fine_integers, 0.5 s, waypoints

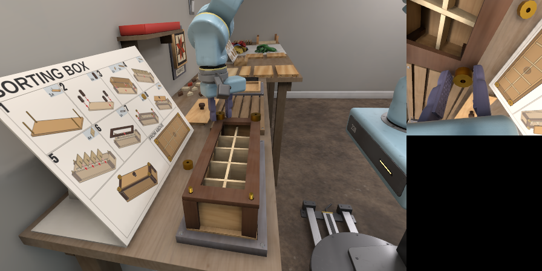R 544 62 84, 0 1 -100, 81 58 0, 32. Base. Camera 443 574 297, 23 -86 -46, -97 -22 -7
54435,6189,8376,-14367,-27855,-125,3217,0,0,0

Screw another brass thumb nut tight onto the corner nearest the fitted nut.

52942,6673,8430,3218,-31230,-44,3217,5,-5,-1
